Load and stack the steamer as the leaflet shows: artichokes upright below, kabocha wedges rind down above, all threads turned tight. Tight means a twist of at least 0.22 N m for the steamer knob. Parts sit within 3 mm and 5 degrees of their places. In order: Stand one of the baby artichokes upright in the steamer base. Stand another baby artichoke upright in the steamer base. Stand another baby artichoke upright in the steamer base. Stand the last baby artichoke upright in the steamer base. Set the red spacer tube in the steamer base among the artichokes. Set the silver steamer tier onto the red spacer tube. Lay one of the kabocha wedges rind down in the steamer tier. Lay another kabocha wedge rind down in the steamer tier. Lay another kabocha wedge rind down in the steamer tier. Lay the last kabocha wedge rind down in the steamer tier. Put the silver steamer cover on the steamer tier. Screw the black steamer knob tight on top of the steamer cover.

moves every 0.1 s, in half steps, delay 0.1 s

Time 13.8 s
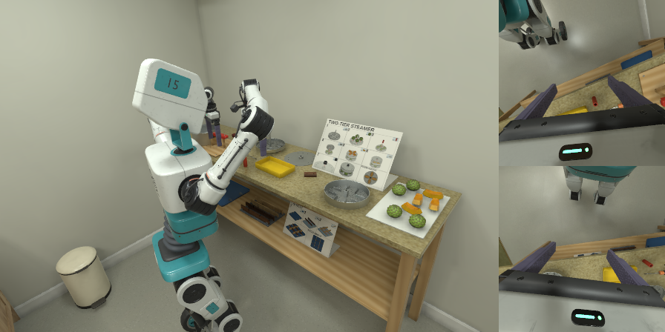C526 R494620532500600500455500589128e499565457 L438640616500600500455500589128e363581612

hold
B501500498
B505500492
B510500483
B516500475
B521499467
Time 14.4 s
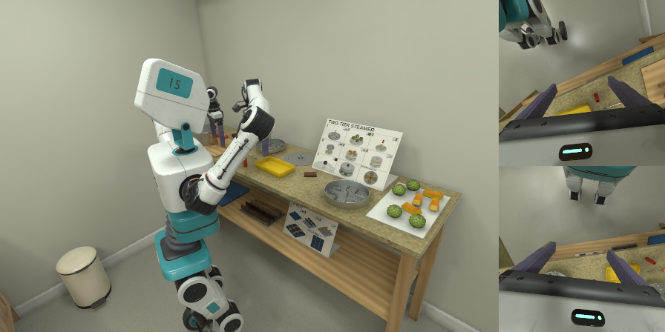C526 R500620529500600500459500591128e500565455 L447640616500600500459500591128e372581616

L504500500 B525499460
R502500498 B528499453
B532498447
B537498441
B540498435
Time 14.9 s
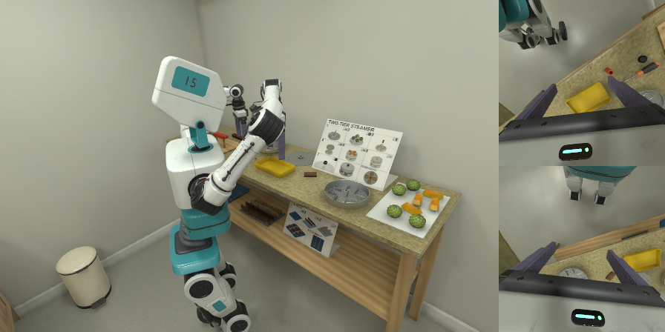C526 R520620517500600500477500597128e507565444 L485639613500600500477500597128e412580626

B542497430
B544497427
R500500496 B547497424
L502500498 B548497422
B549496420
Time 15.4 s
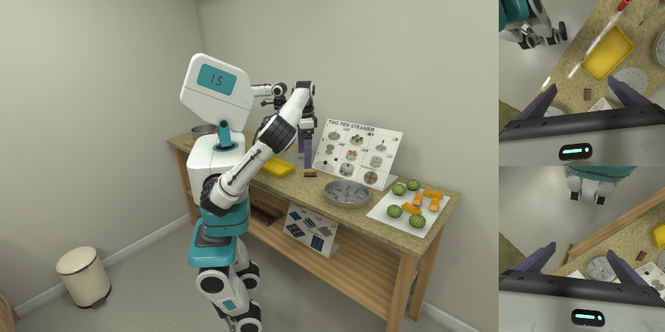C526 R547620493500600500506500600128e513565427 L540640594499600500506500600128e474580628

B549496419
B549496420
B548496421
B547497423
B545497426
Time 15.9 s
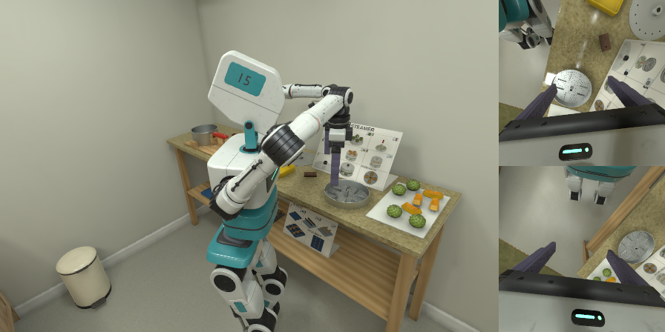C526 R565620459500600500536500593128e513565406 L590640557500600501536500593128e537580610

B543497430
B540497434
B537498438
L498500502 B534499444
B530499451
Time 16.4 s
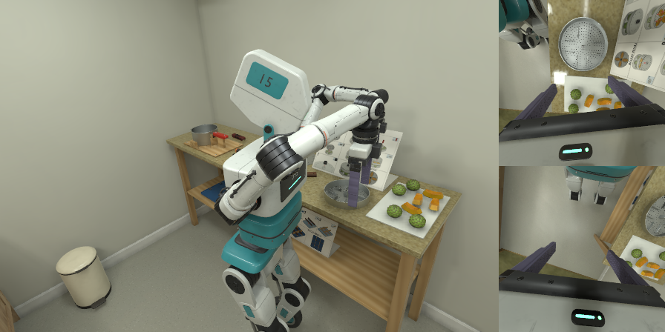C526 R572620429500600500558500581128e508565391 L621640518500600501558500581128e583580582

R500500502 B526499458
B522499465
B517500472
B512500480
B507500489
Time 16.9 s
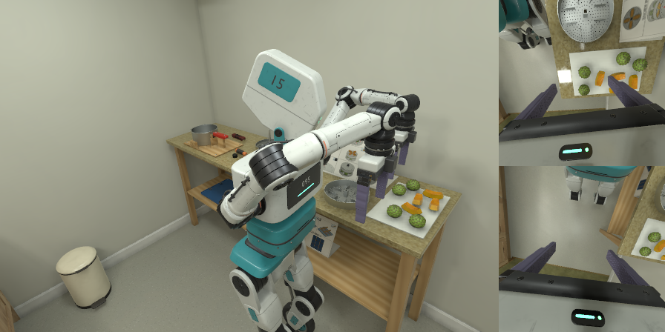C526 R573620413500600500568500573128e505565383 L632640495500600501568500573128e603580564

R500498504 L498500504
hold
R500500502
hold
hold
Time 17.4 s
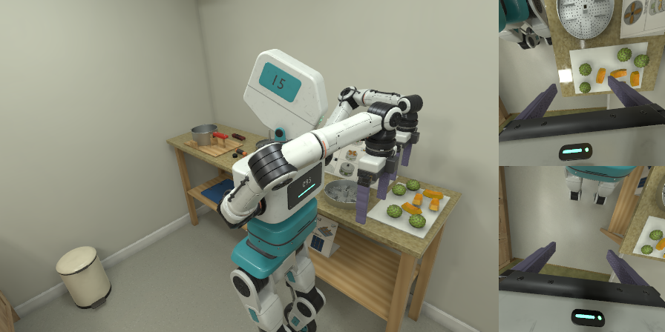C526 R573620413500600500568500573128e505565383 L633640495500600500568500573128e604581563

hold
hold
L510508518500502500460
L525518537500502500460
L539530559500502500460
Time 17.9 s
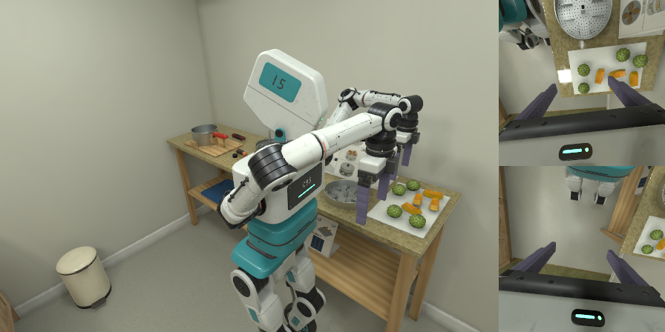C526 R573620412500600500568500573128e505565383 L635642499500600500569500572128e604585566

L550538577500504500500e493556542
L556544587500506500500e477536539
L558550589502506498470e471522533
L554566583504506498500e475516525
L548578575
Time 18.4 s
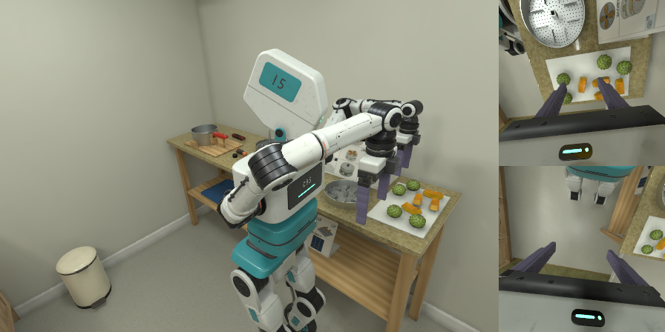C526 R573620412500600500568500573128e505565383 L650656521499600499573501569078e599596576

L544584569502504498500
L539582561
L529566547502502498500
L521544534
L510522518
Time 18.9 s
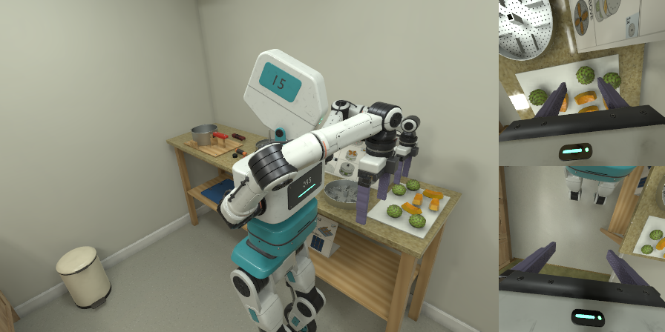C526 R573620412500600500568500573128e505565383 L659675535499600500575501567078e598599578

hold
hold
hold
L502518500
L502536500
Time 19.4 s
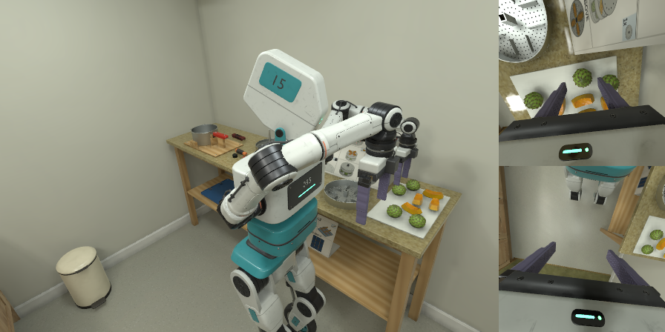C526 R573620412500600500568500573128e505565383 L659677536500600500574500567078e598599578

L500552500
L500556500
L500544500
L500528500
L500514500
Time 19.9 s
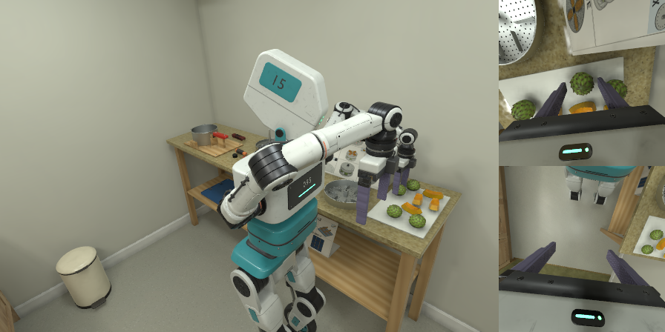C526 R573620412500600500568500573128e505565383 L659689536500600500574500567078e600601577

hold
L500500500
hold
L500500500500502500460
L500500500500502500460
L500500500500500500460
hold
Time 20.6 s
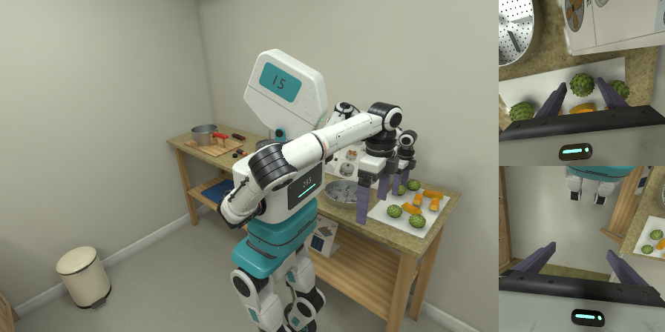C526 R573620412500600500568500573128e505565383 L659690536500600500575500566075e600601577

L500500500500500500460
L500500500500500500490
L500500500500500500490
L500500500500500500490
L500500500500500500490
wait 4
L500472500
L500440502
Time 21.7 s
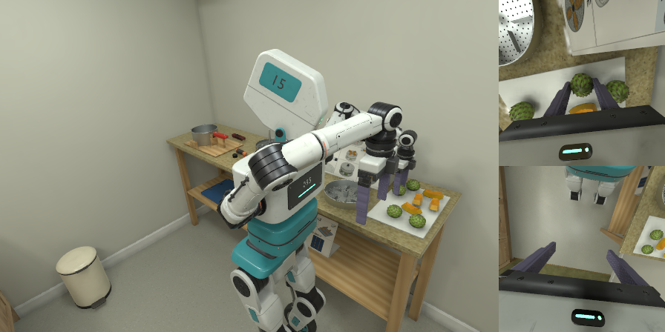C526 R573620412500600500568500573128e505565383 L659689536500600500575500566056e600601578

L496406504
L492384512500502500500
L481378528500506500500
L473388543500508500500
L473414543500508502500
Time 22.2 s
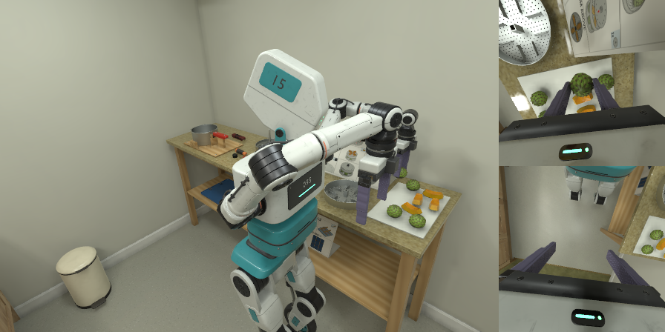C526 R573620412500600500568500573128e505565383 L657661541501600500577499564056e590593580

L477444535500508502500
L488474518
L496492506
hold
hold
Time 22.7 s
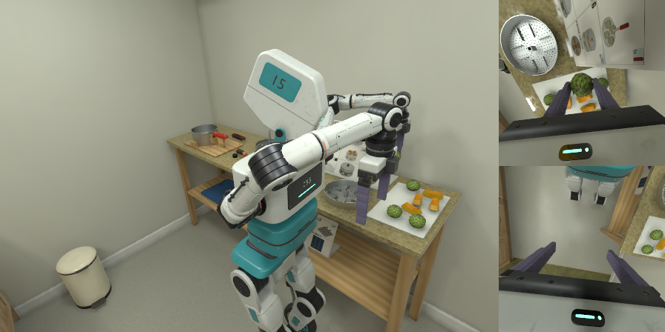C526 R573620412500600500568500573128e505565383 L653650547500600500579500561056e586591581

hold
B495500501
B487500504
L498500502 B478500507
B470500509
B462500511
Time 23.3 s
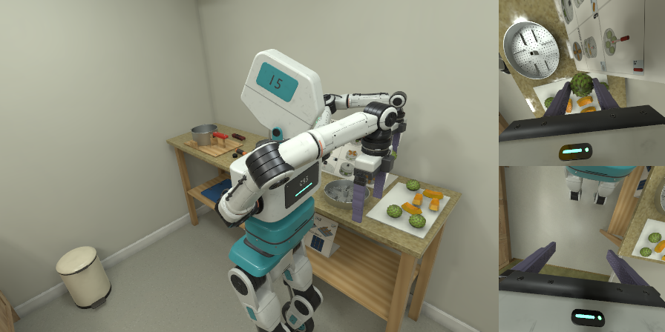C526 R569620418500600500567500574128e501565389 L647650554500600500579500562056e578591588

B455499513
B449499515
B443499517
B439499518
B435499519
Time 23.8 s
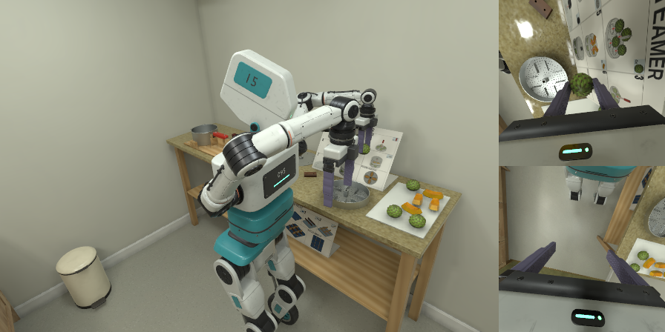C526 R552620440500600500563500578128e484565408 L621650580500600500575500566056e549591612

B433499520
B432499520
B433499520
B434498520
B436498519
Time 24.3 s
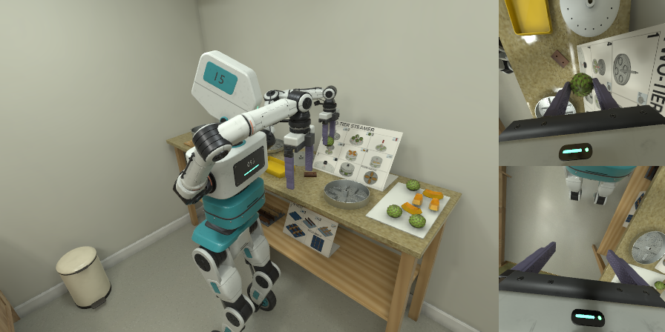C526 R526620468500600500557500582128e461565431 L585650613500600500569500572056e510591639

B440499518
B445500516
B450500515
B456499513
B464499511
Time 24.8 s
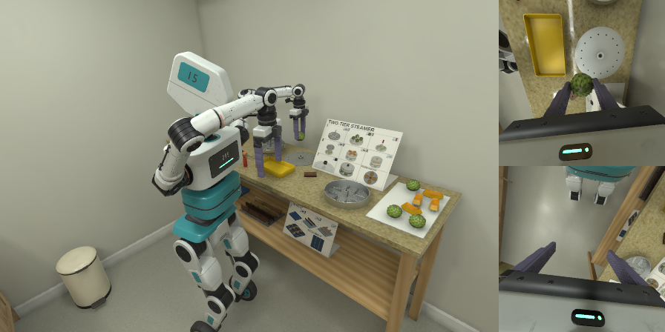C526 R504620490500600500551500586128e442565448 L552650638500600500565500576056e478591659

B472500508
B480500506
B489500503
hold
hold
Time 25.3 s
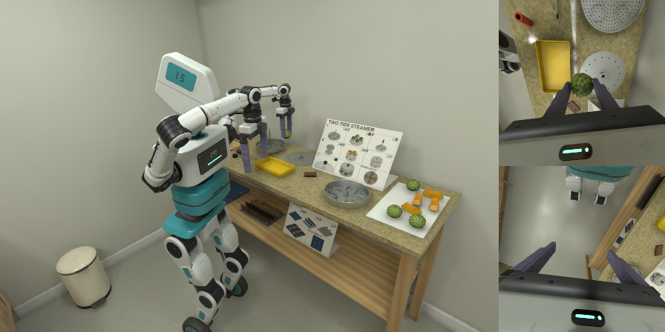C526 R494620498500600500549500587128e435565453 L540650647501600500563500578056e467591665

hold
hold
hold
hold
hold
